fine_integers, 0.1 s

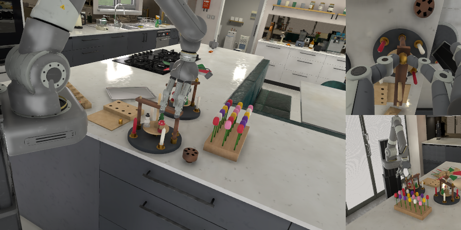R 544 -3 200, -2 -2 -100, -86 -51 3, 11, tips 0 -19 175, 30 95 176, 0 16 177, -30 95 176. Base. Camera -23 -698 569, 56 71 -43, 82 -56 14
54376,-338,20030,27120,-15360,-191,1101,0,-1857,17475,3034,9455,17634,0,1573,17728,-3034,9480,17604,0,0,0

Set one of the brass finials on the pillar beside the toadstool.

54382,-331,19420,27118,-15365,-184,19,0,859,16098,3034,9462,17628,0,-2634,15226,-3034,9445,17620,2,-1,2
